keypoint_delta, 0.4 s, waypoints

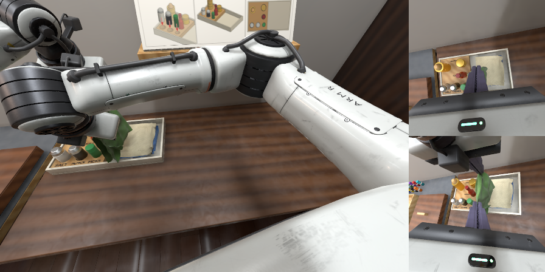R -297 292 273, -44 74 51, 89 44 13, 2. L -323 289 401, -15 91 39, 98 9 16, 2. Base. Head -19 49. Camera 1305, 0 75 66, 100 0 0

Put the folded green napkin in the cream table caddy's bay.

R467522540494487511485485509 L475518545470495501480492502 B500500500 E501500
